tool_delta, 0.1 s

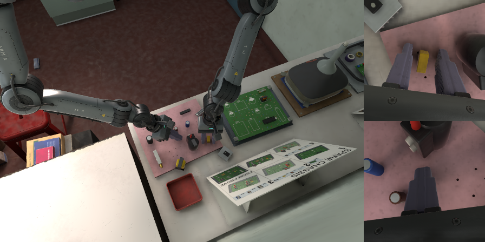R -18 941 383, 64 76 -10, -15 0 -99, 0. L 108 941 373, 0 97 -26, -100 0 0, 33. Base. Camera 970, 0 90 44, 100 0 0

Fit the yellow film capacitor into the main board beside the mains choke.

R496500504500499500501 L500499500500500500467 B500500500
